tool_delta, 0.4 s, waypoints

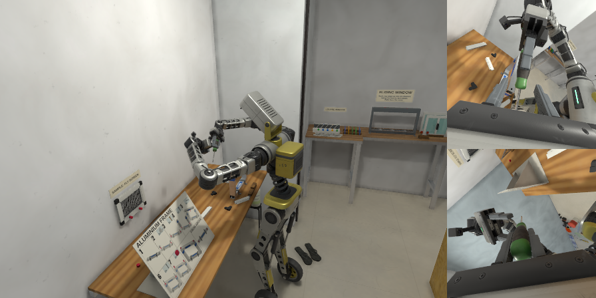R -93 645 1605, -11 34 -93, 53 82 24, 28. L -114 640 1547, 50 47 73, 84 -47 -28, 55. Base. Camera 1061, -2 39 92, 100 6 0

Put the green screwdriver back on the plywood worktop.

R500500500500500500472 L499500526500500500500 B500500500
